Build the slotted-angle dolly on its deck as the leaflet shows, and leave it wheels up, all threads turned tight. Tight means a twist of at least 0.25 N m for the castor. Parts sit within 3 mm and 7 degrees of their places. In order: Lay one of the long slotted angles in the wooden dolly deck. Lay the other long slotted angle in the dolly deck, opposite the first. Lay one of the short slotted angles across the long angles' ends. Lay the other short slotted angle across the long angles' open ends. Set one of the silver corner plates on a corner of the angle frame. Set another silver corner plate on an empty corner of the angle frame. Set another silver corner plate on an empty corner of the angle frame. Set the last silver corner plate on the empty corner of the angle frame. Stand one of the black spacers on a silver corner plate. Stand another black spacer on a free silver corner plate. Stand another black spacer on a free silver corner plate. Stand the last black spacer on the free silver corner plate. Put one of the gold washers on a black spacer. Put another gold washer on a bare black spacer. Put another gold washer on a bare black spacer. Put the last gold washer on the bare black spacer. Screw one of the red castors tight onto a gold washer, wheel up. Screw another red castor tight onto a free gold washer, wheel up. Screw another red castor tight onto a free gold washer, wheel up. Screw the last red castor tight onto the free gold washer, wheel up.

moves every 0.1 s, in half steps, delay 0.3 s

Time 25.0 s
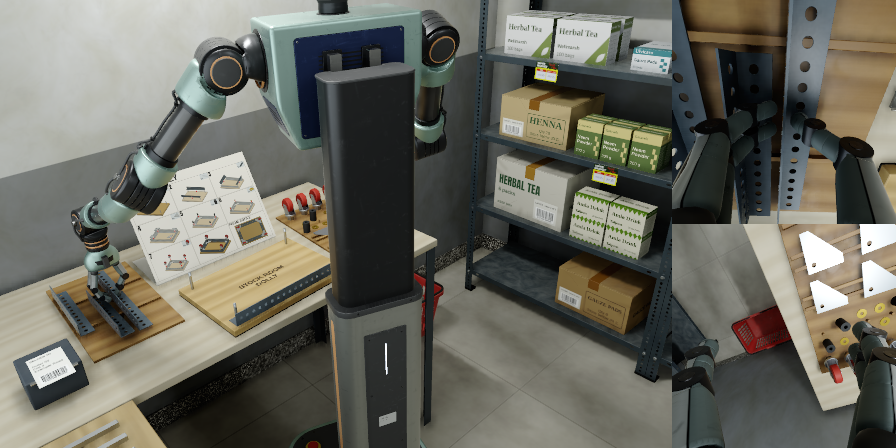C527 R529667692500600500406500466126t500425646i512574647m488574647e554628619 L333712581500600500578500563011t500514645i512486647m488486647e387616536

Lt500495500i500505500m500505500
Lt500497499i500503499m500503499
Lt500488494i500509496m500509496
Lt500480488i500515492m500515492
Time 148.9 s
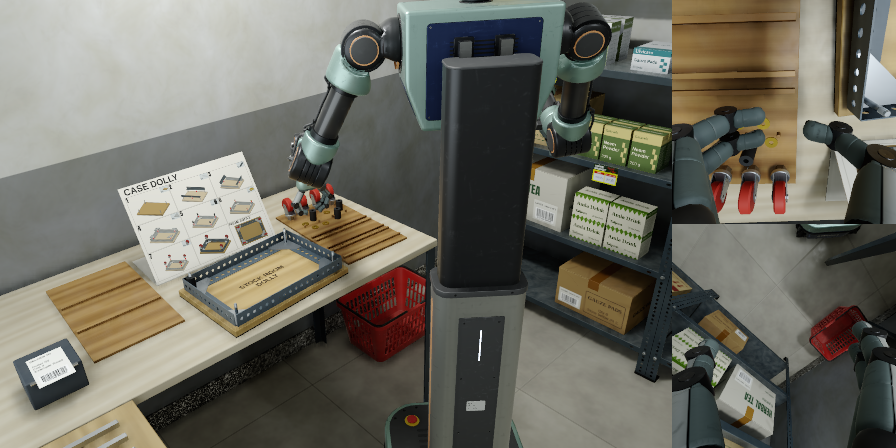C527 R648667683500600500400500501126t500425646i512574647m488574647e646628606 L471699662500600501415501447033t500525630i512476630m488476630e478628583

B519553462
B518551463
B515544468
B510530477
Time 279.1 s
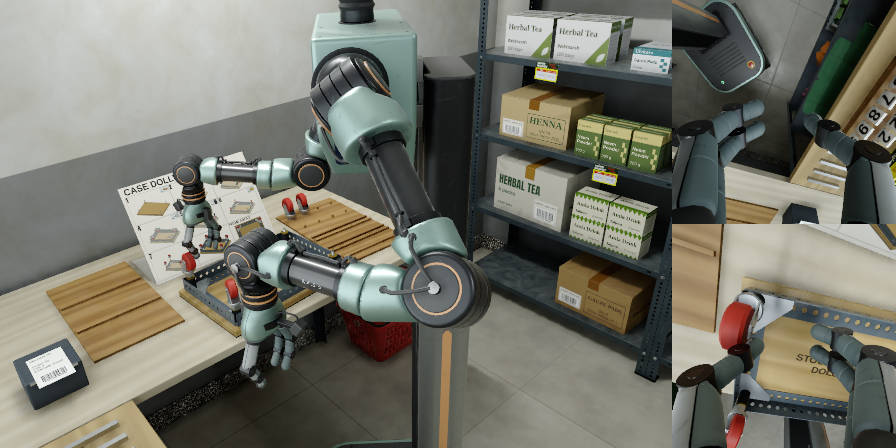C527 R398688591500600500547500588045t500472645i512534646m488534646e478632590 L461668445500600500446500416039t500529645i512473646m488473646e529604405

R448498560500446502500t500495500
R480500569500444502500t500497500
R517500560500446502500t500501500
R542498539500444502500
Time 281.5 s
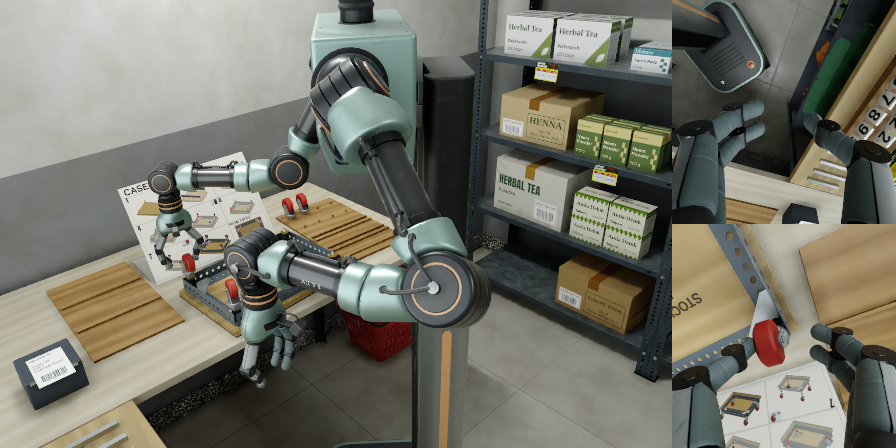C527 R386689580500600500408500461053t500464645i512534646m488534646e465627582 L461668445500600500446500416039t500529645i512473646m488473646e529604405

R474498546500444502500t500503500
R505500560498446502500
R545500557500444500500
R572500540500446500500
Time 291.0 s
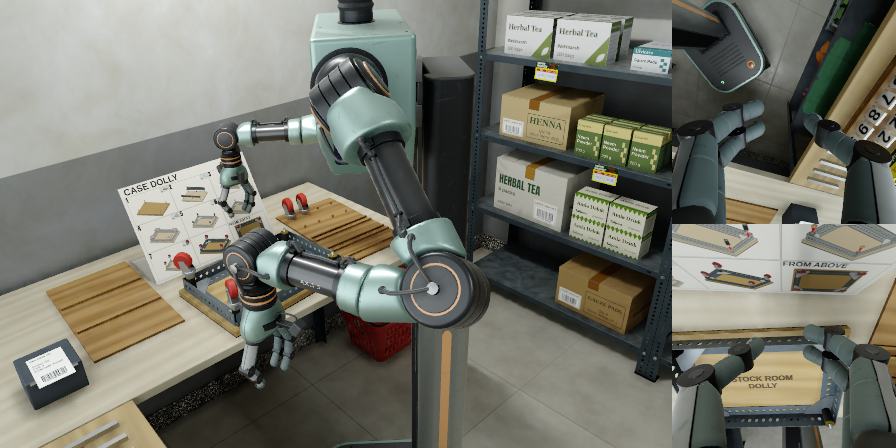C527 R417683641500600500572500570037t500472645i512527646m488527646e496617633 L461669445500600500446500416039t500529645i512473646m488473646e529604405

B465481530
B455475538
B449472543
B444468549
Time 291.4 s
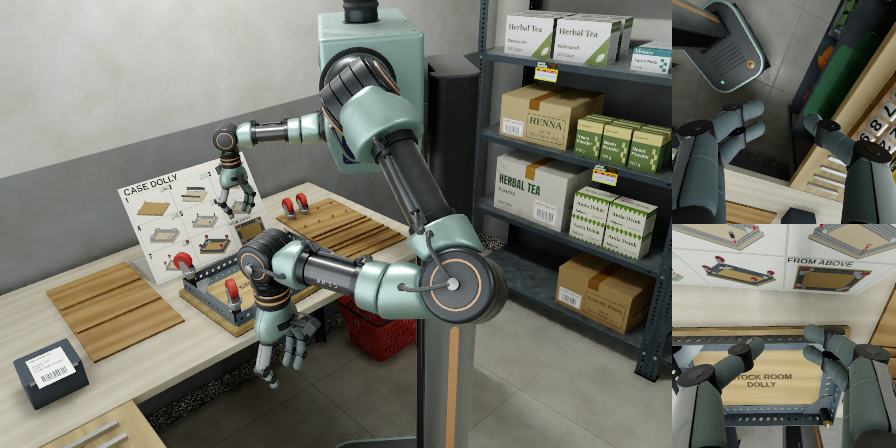C527 R418683639501600500569500573037t500472645i512527646m488527646e497617635 L469669445501600500450501413039t500529645i512473646m488473646e537604407

B444467550
R496502501 B444467550
B447469547
B452473542
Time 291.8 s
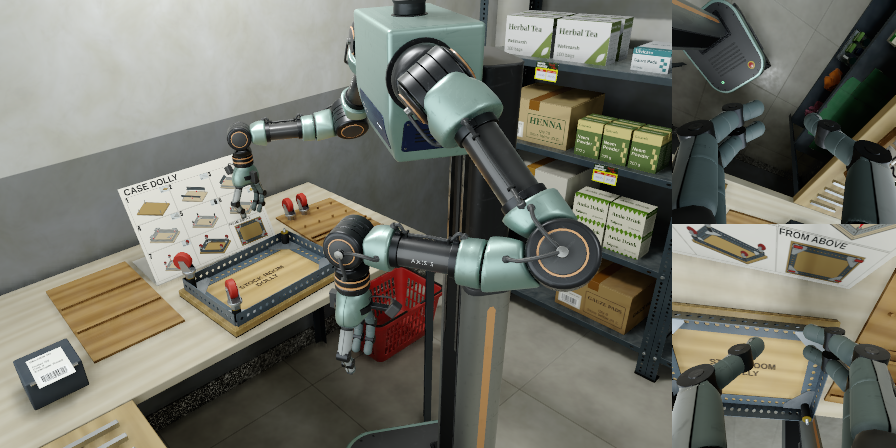C527 R427682638500600500559500581037t500472645i512527646m488527646e505617644 L503668452500600500462500408039t500529645i512473646m488473646e572604422

B459477536
B469483528
B479489519
hold
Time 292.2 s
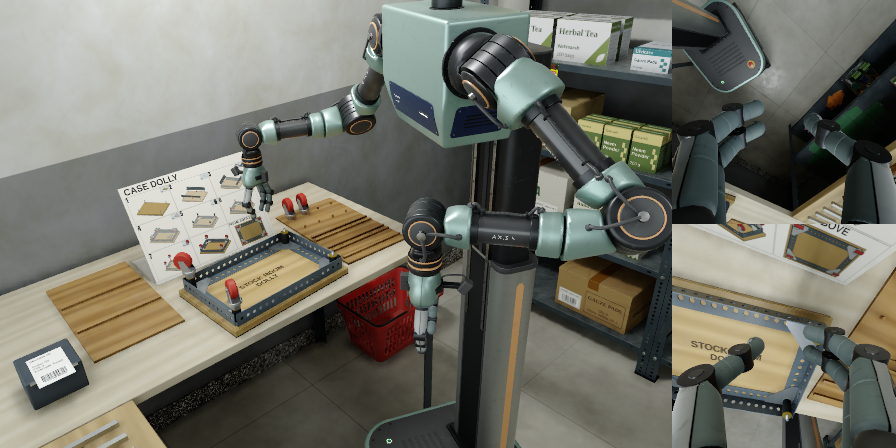C527 R434683638500600500548500588037t500472645i512527646m488527646e510617653 L534668464500600500474500403039t500529645i512473646m488473646e607604444

hold
hold
hold
hold
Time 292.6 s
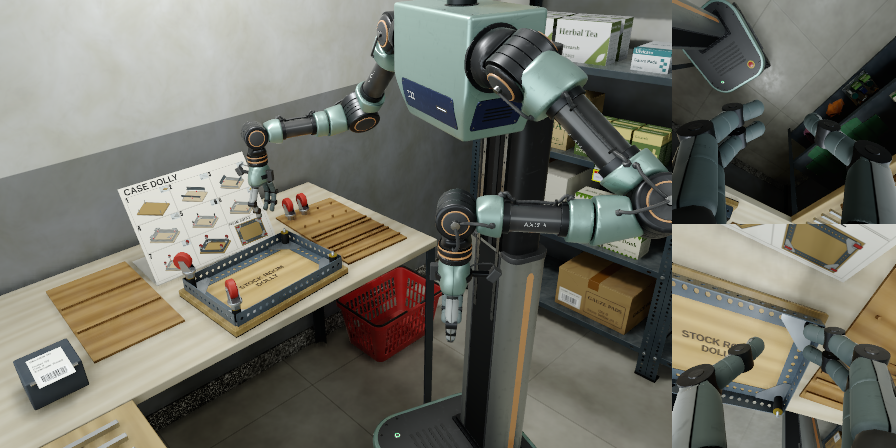C527 R436683638500600499543500590037t500472645i512527646m488527646e512617657 L544668469500600500479500402039t500529645i512473646m488473646e622604454

hold
R524500530500506500500t500502500i500498500m500498500 B500500500
R538506554500514500500
R552512574500518500500
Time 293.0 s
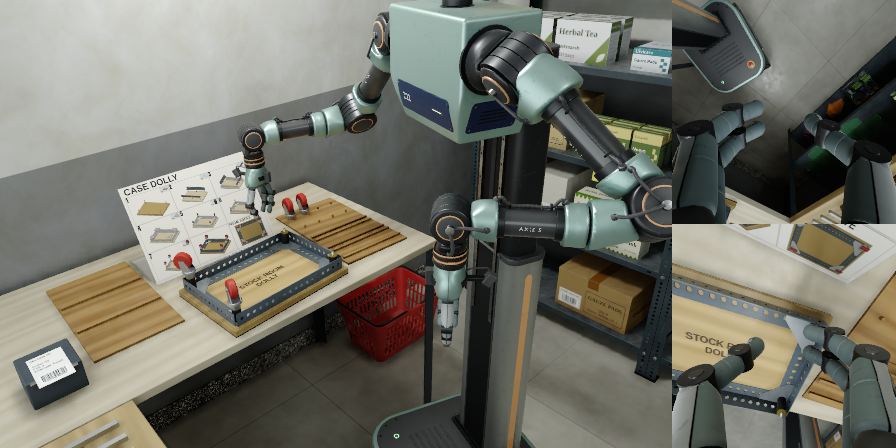C527 R435683637500600500544500590037t500472645i512527646m488527646e512617657 L543669468500600500479500402039t500529645i512473646m488473646e621604453

R561514586500522500500t500503500i500497500m500497500
R561512599498524500500t500499500i500501500m500501500
R556512604498524502500t500500501i500501500m500501500
R538512607500524502500i500501500m500501500
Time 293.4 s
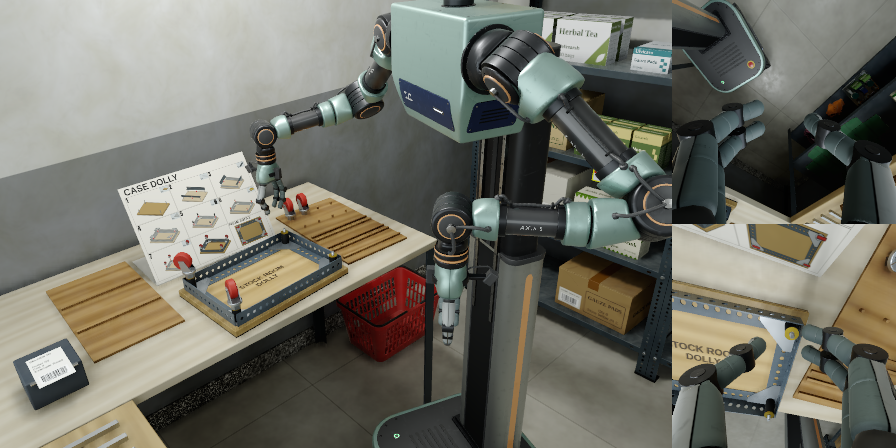C527 R443685649501600500552500585034t500474645i512525646m488525646e517610667 L543669468500600500479500402039t500529645i512473646m488473646e621604454

R523512614500526500500
R505512615500526500500
R492512611500524500500
R489512604500522500500
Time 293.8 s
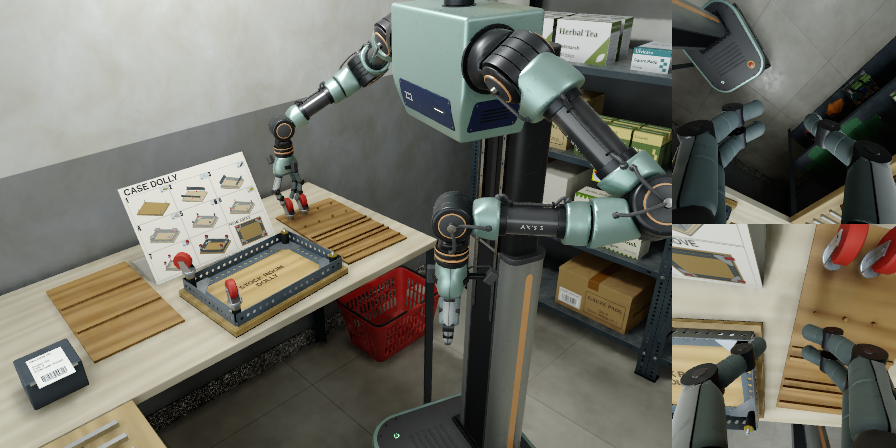C527 R453688671500600500567501574034t500474646i512525646m488525646e521590682 L543668468500600500479500402039t500529645i512473646m488473646e621604454

R490512591502518500500
R495516562502512500500
R498520533
R500514510502502500500
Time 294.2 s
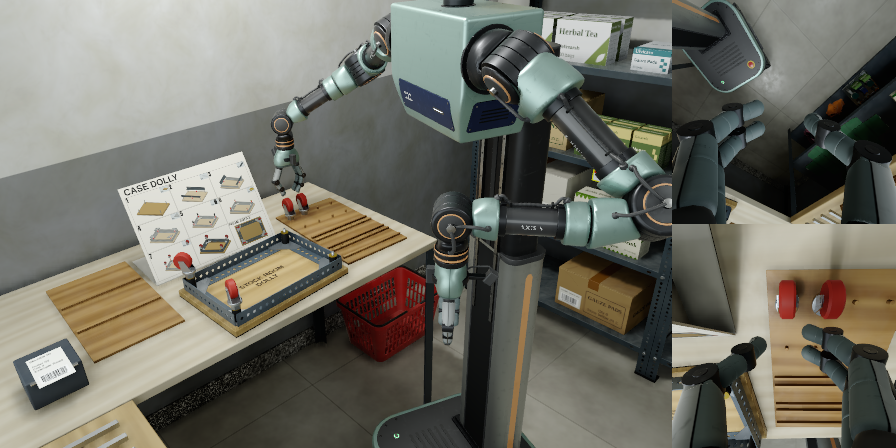C527 R451691694500600499579501562034t500474646i512525646m488525646e519590682 L543668468500600500479500402039t500529645i512473646m488473646e621604453

hold
hold
hold
hold
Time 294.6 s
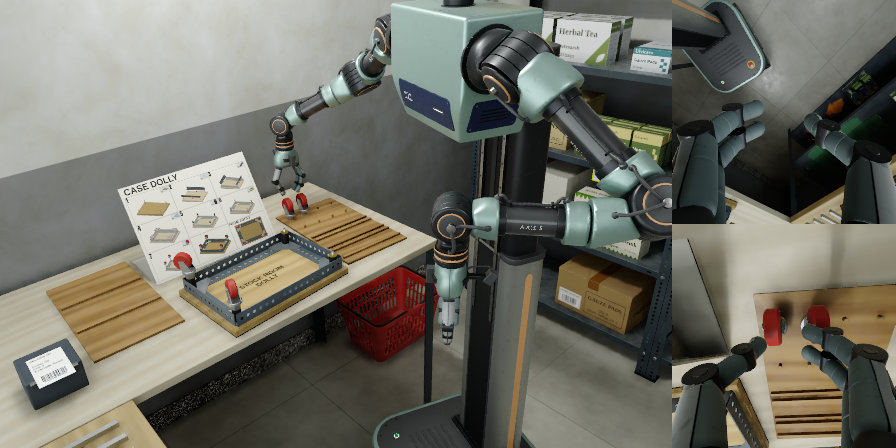C527 R451694701500600500581500558034t500474646i512525646m488525646e516596678 L543668468500600500479500402039t500529645i512473646m488473646e621604453

hold
R502498498
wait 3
R493516493
R485534486
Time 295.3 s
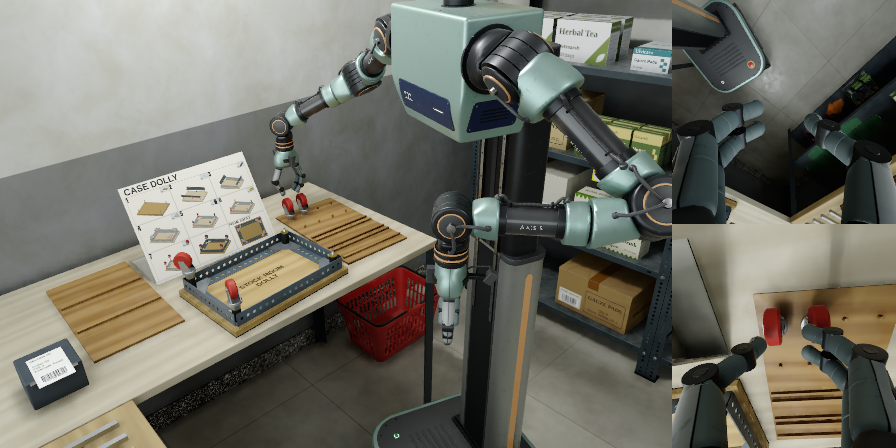C527 R451694701500600500581500558034t500474646i512525646m488525646e516596678 L543668468500600500479500402039t500529645i512473646m488473646e621604454

R487540486
R495534493500498500500
R500520498
hold
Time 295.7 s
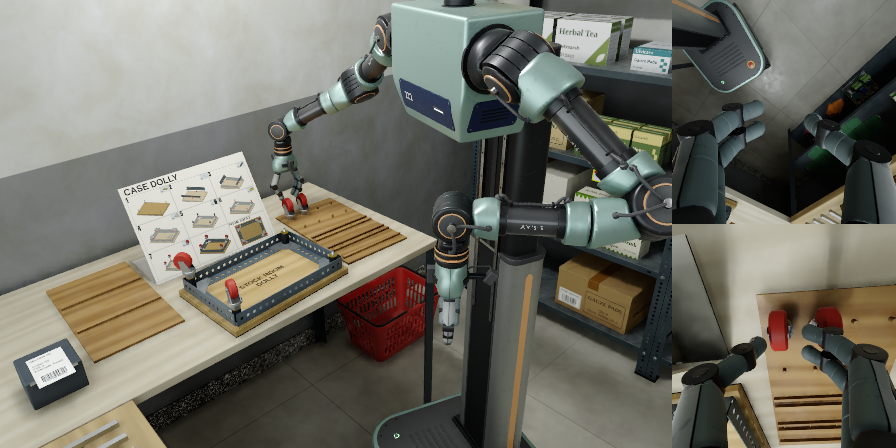C527 R449699699500600500581500558034t500474646i512525646m488525646e514601674 L543668468500600500479500402039t500529645i512473646m488473646e621604454

hold
R504498499
Rt500505499i500496500m500496500
Rt500513499i500488500m500488500
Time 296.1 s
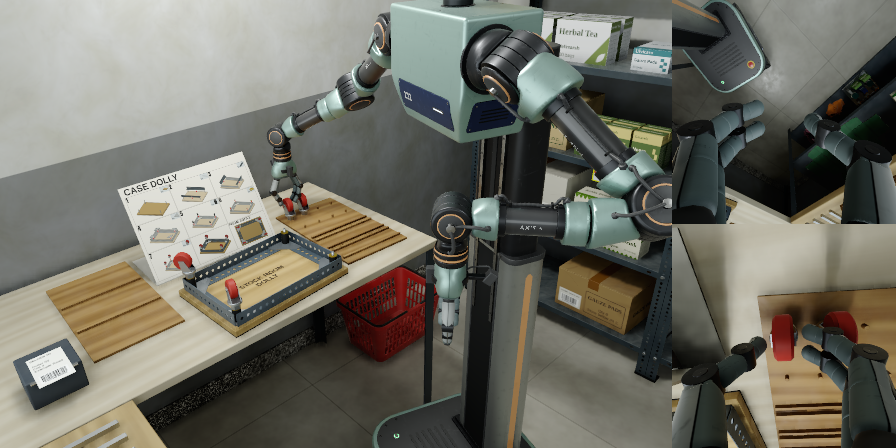C527 R448703699500600500581500559034t500474646i512525646m488525646e511605670 L543668468500600500479500402039t500529645i512473646m488473646e621604454

hold
Rt500507500i500492500m500492500
Rt500504498i500498498m500498498
R502498500t500513494i500492496m500492496
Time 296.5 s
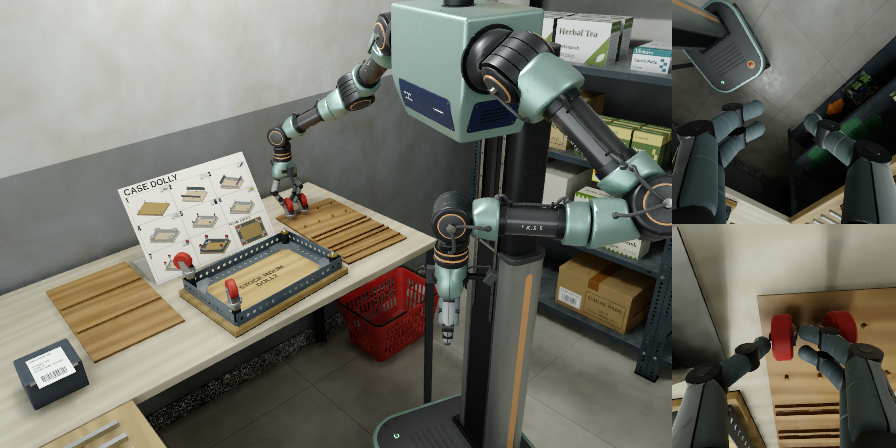C527 R448703699500600500581500559021t500481645i512520647m488519647e511605670 L543668468500600500479500402039t500529645i512473646m488473646e621604454

Rt500521489i500486493m500486493
Rm500485494
Rt500521490i500483494m500483494
R502492498
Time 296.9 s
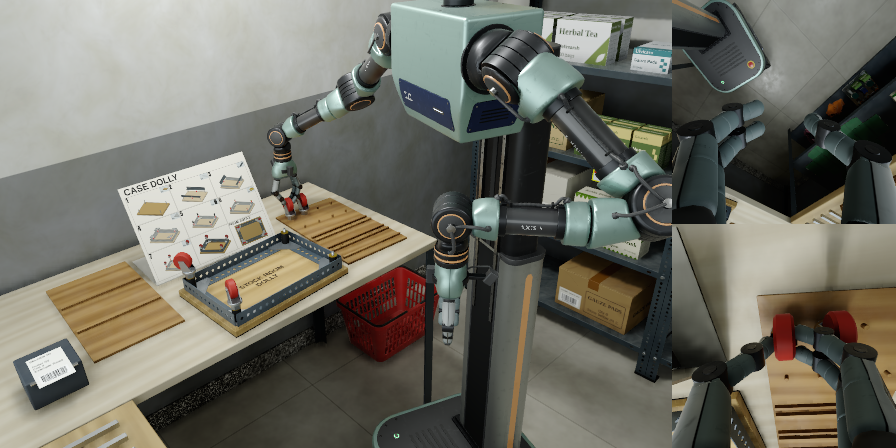C527 R448703699500600500581500559015t500484645i512517646m488517646e511605670 L543668468500600500479500402039t500529645i512473646m488473646e621604454

R502486498
R502480500m500483493
R500472502
R502452502
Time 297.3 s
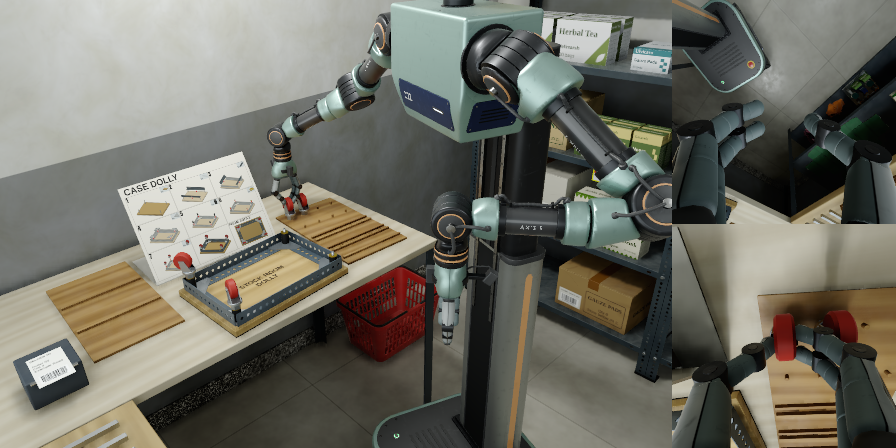C527 R448702699500600500581500559014t500485644i512516646m488517646e511605670 L543668468500600500479500402039t500529645i512473646m488473646e621604454

R501432496500492502500
R500438480500464500500
R499456464500434500500
R498474456498414500500
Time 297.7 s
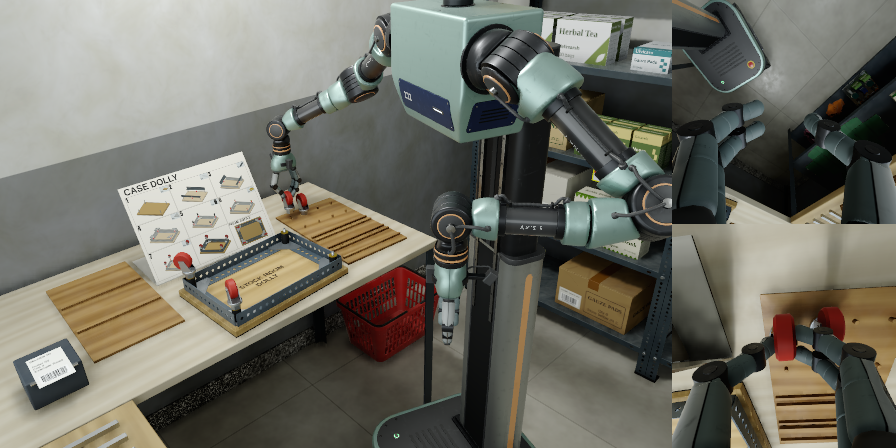C527 R448695699500600500580500559014t500485644i512516646m488516646e514600674 L543668468500600500479500402039t500529645i512473646m488473646e621604454

R498486454498408500500
R497490452500406500500
R498490454500406500500
R498490456500408500500
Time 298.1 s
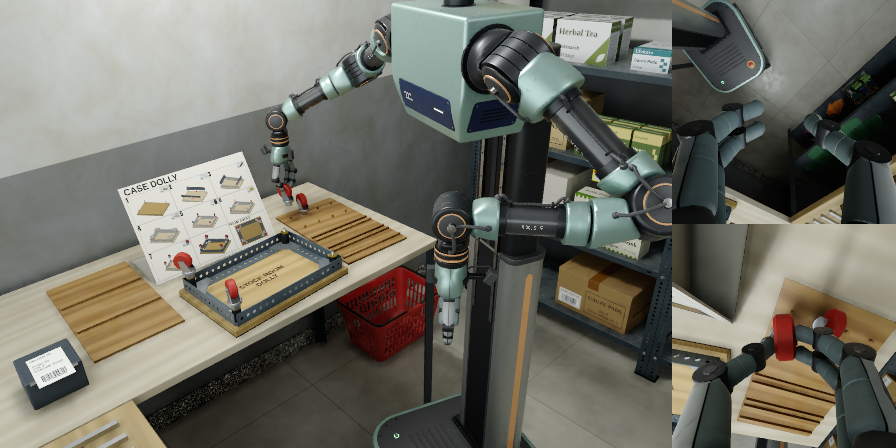C527 R447687692500600500543500590014t500485644i512516646m488516646e516590681 L543668468500600500479500402039t500529645i512473646m488473646e621604454

R498490454500406500500
R498490454500404500500
R498490454500406500500
R498490454500406500500
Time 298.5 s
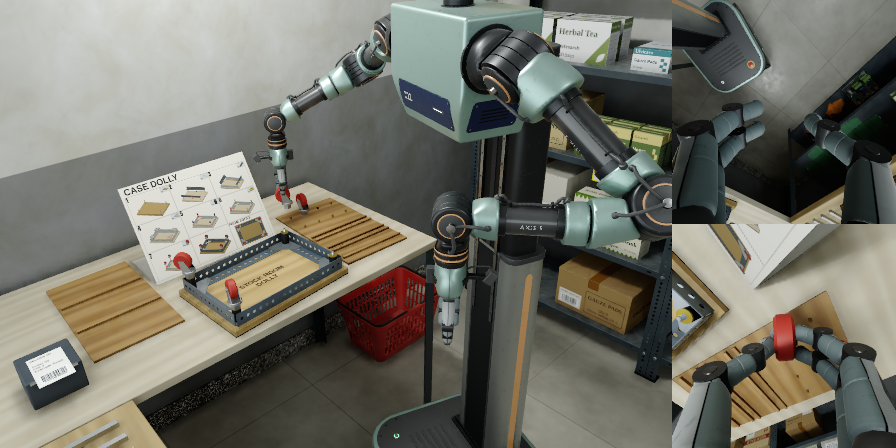C527 R447686681500600500468500595014t500485644i512516646m488516646e517590682 L543668468500600500479500402039t500529645i512473646m488473646e621604454

R498490454500408500500
R498490454500408500500
R498492454500406500500
R498492454500406500500
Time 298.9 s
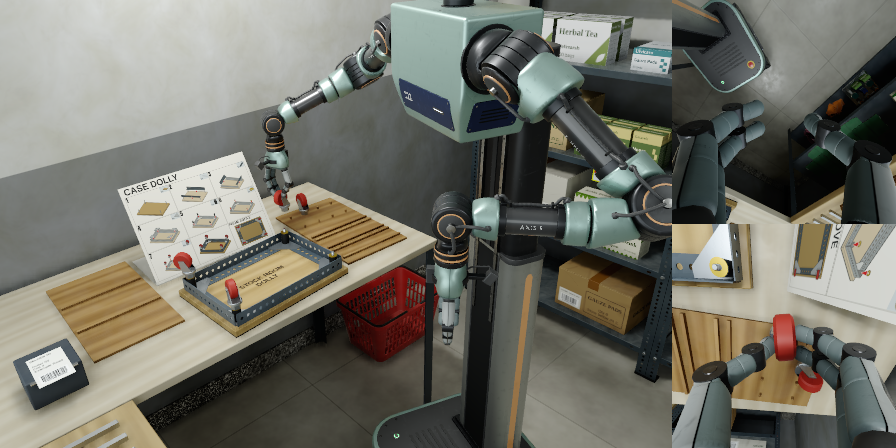C527 R446684672500600500419500559014t500485644i512516646m488516646e517592681 L543668468500600500479500402039t500529645i512473646m488473646e621604454

R498490454500408500500
R498490454500408500500
R498490454500406500500
R498490458500412500500
